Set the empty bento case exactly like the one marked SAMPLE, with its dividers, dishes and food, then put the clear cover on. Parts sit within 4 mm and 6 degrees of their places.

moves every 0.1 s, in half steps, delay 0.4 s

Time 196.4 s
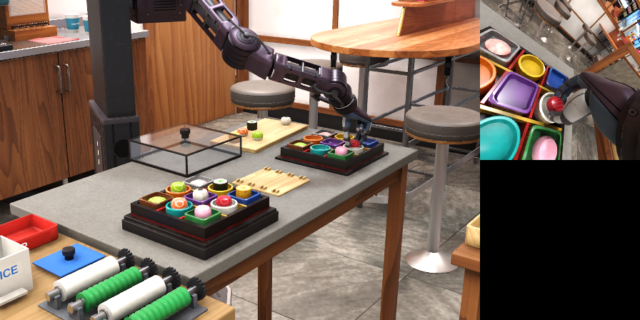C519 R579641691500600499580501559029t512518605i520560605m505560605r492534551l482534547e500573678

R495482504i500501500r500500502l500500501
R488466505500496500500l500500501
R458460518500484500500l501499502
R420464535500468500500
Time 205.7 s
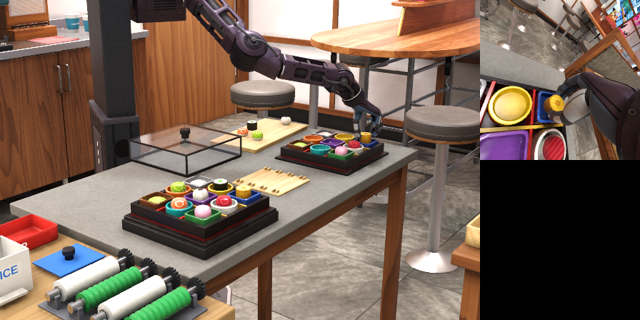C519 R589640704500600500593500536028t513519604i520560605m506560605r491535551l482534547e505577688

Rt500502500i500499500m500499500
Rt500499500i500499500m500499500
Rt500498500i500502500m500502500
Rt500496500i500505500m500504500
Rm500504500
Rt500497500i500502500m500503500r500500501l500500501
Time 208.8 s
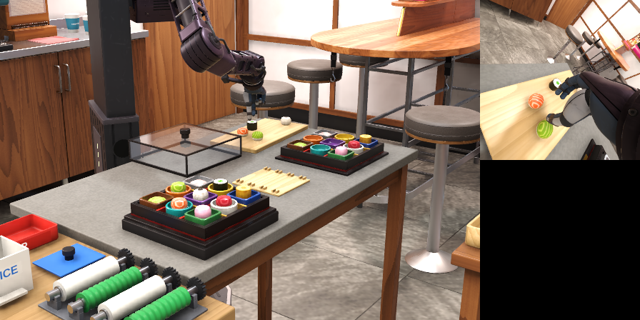C519 R505635742500600500509500600038t513514605i520565605m506565605r491533556l482533550e475573663

R500500503
hold
R500502503
R501514502
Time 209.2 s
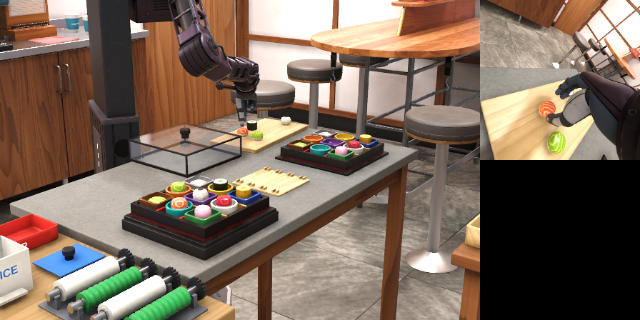C519 R500640744500600500502500600038t513514605i520565605m506565605r491533556l482533550e474576665

R501528502
R501534502
R500532503
R500520503
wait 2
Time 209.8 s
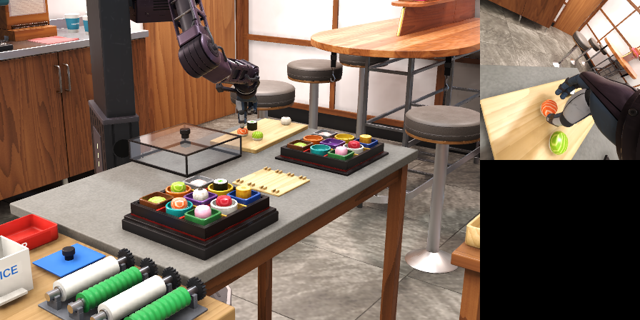C519 R500643744500600500502500600038t513514605i520565605m506565605r491533556l482533550e473577666

hold
hold
hold
R501502502
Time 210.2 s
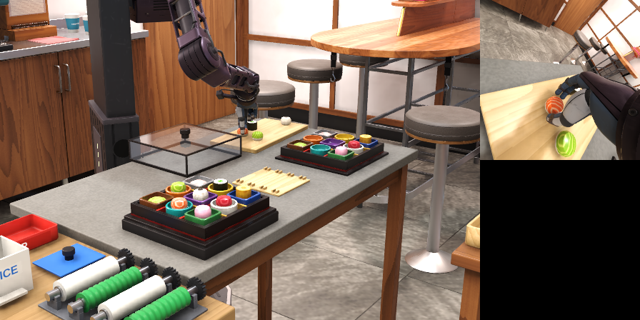C519 R501647744500600500502500600038t513514605i520565605m506565605r491533556l482533550e473579667

Re494506502
hold
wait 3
Rt500505500i500496500m499495500
hold
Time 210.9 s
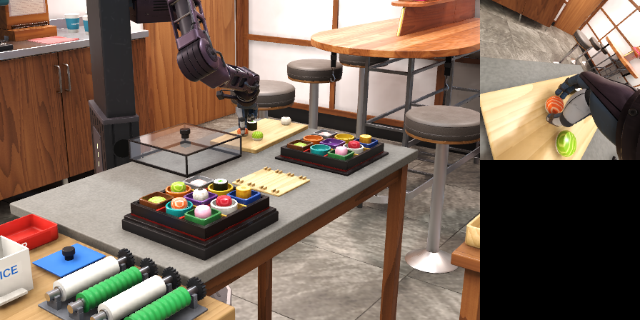C519 R501647744500600500502500600038t513514605i520565605m506565605r491533556l482533550e472579668

Rt500505500i500496500m500495500
Rt500505500i500496500m500495500
Rt499500500i500496500m500495500
Rt500503499i499500500m500499499r500500499
Rt500506499i499500500r500500498l500500498
Rt501508499i500499500m500499499r500500497
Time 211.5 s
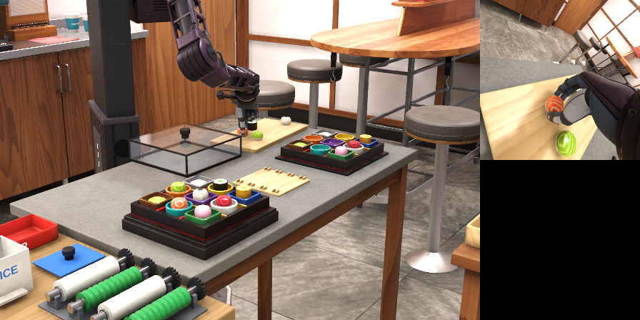C519 R501647744500600500502500600030t513518605i520561605m505560605r491533556l482533550e472579668

Rt500506499m500497499l500500498
Rt500504499i500497499r500501498l500501498
R498492501
R500478503r500501498
R504456499
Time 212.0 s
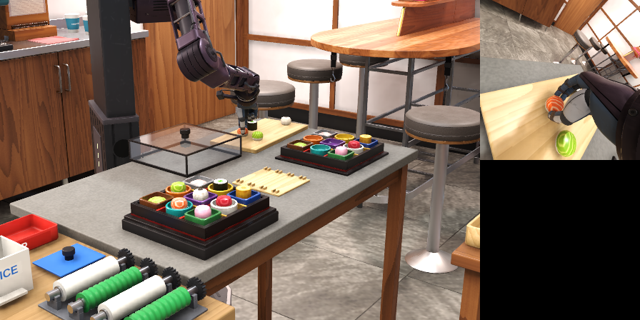C519 R501647744500600500502500600028t513520605i520561605m505560605r492533554l482533549e472579668

R511432491
R532432470500502500500
R559452440498504501500
R582474418498506501500
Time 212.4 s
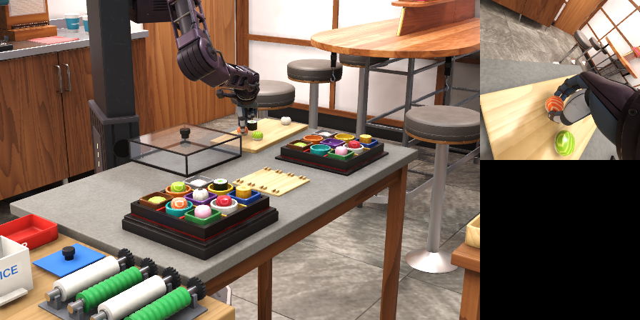C519 R501646744500600500503500600027t513519604i520559605m505559605r492534552l482534547e472579667

R593490409500508500500
R592498407500508500500e520454483
R592498407500506500500
R590498406500506500500
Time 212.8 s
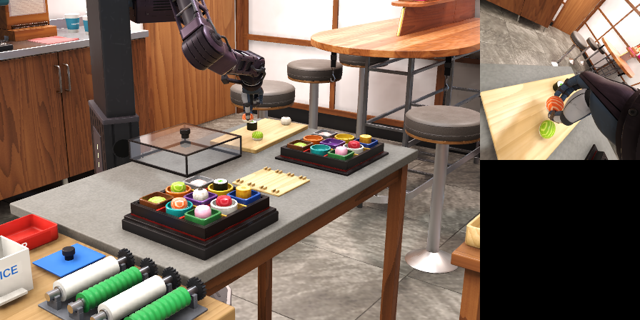C519 R507634738500600500504500600027t513520604i520559605m505558605r492535551l482534547e478569661

R592498407499506498500
R591500410499506498500
R591500410499506498500
R581502416499506498500
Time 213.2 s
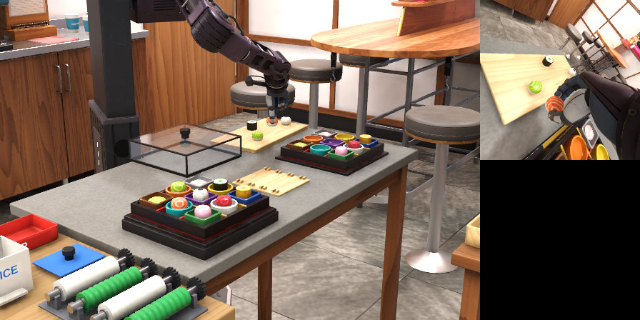C519 R525633719499600500508500600026t513520604i520559605m505558605r492535551l482534547e483558657

R569504430
R550506448498504501500
R532510470
R515510484
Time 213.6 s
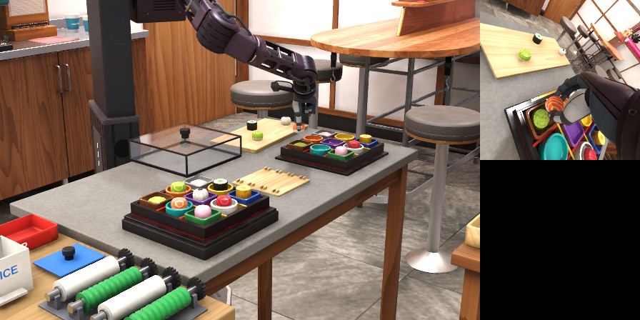C519 R543633701500600500513500599026t513520604i520559605m505558605r492535551l482534547e486561659

hold
hold
R498498501499500498500
hold
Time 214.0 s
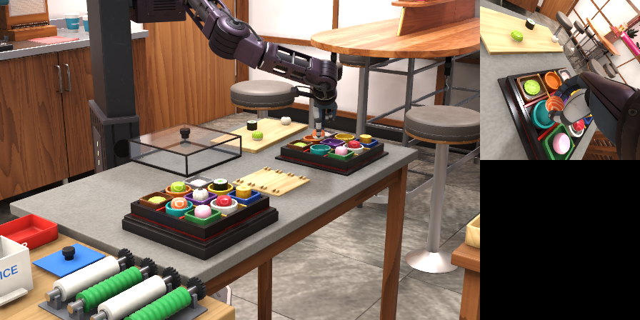C519 R554634689499600500515500599026t513520604i520559605m505558605r492535551l482534547e493565665

R498500501
R498510504
R498520504
R500528503
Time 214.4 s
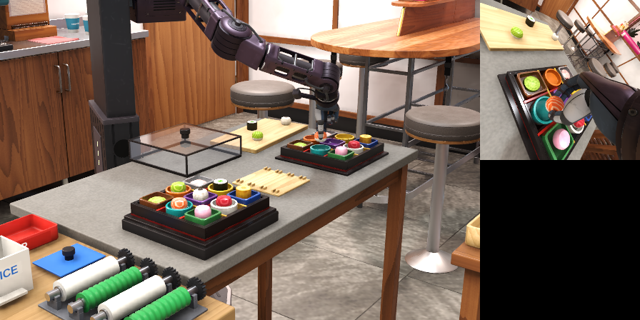C519 R555635688500600500515500599026t513520604i520559605m505558605r492535551l482534547e494566666

R498528501
R498522501
R498514501
hold
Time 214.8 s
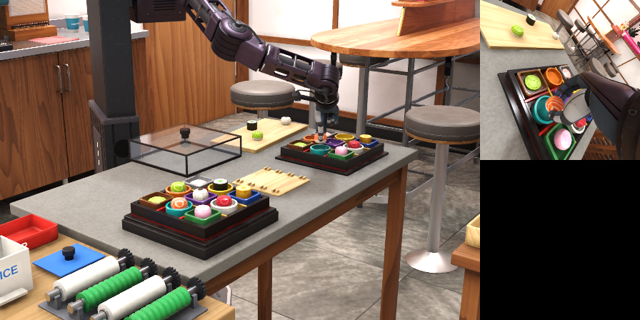C519 R555637689500600500515500599026t513520604i520559605m505558605r492535551l482534547e494567667

R497502503
hold
hold
hold
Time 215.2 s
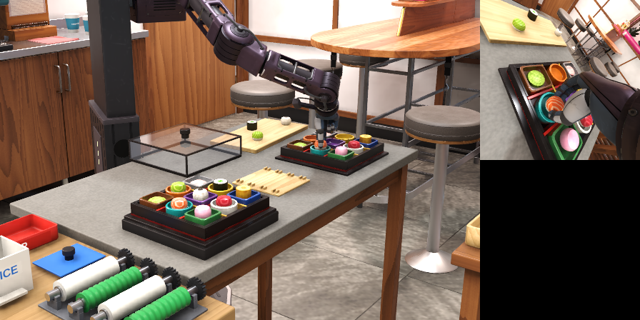C519 R555641688500600500515500599026t513520604i520559605m505558605r492535551l482534547e495569670

Rt500502500i500499500m500499500
Rt501500500i500499500m500499500
Rt500498500i500502500m500502500
Rt500496500i500505500m500505500
Rm500504500
Rt500497500i500502500m500504500r500500502l500500501
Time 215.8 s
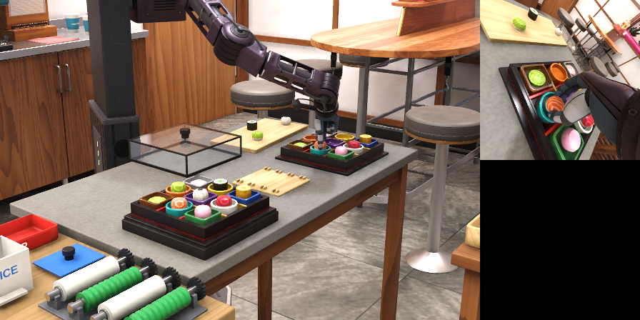C519 R555642688500600500515500599026t513520604i520559605m505558605r492535551l482534547e495570670

Rt500498500i500501500r500499502l500499502
Rr500499503
R498490504r500500502l500500501
R498474504r500500502l501500501
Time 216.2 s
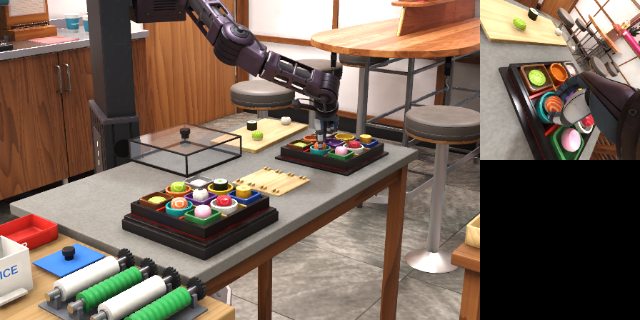C519 R555642688500600500515500599034t513516604i520563605m505562605r492535551l482534547e495570670

R495464525500502500500l501500501
R487460561500504500500r500500501
R477470602500504500500l500500501
R471482626500506500500e489494491
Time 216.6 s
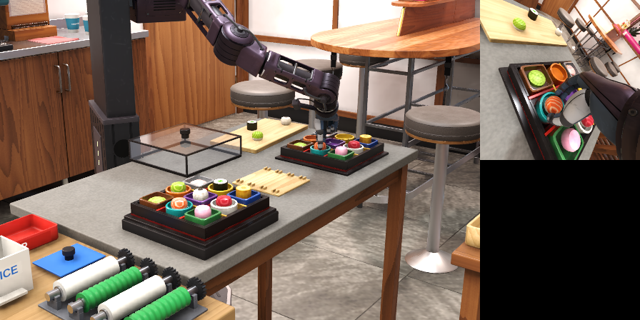C519 R555641689500600500515500599037t513515604i520564605m505564605r492534554l482533549e495569670

R469494638500506500500
R470498643502506499500
R470500643502506499500
R470500643503506500500
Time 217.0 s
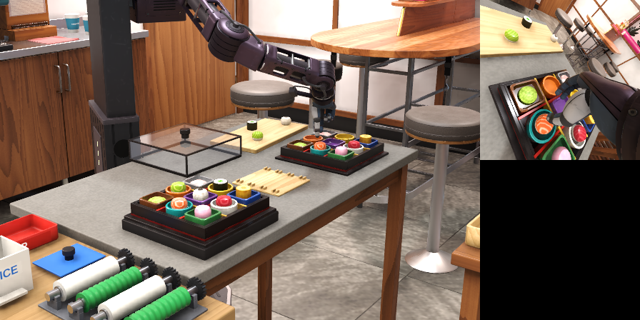C519 R553635699500600499517501599037t513515604i520564605m505564605r492534555l482533550e491566665

R470498643501506502500
R470498643500506500500
R470500643500506500500
R472502641502506499500
